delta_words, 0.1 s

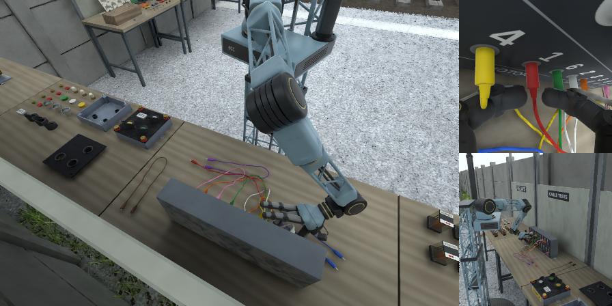R 159 799 246, -84 47 -27, -54 -74 41, 15, tips 0 -21 158, 30 125 156, 0 17 160, -30 125 157. Camera 855, -2 78 62, 100 3 0

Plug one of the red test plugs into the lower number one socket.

R right 11 up 5 away 11 tipaway 0 close 1t500501500i500500500m500500500r500499501
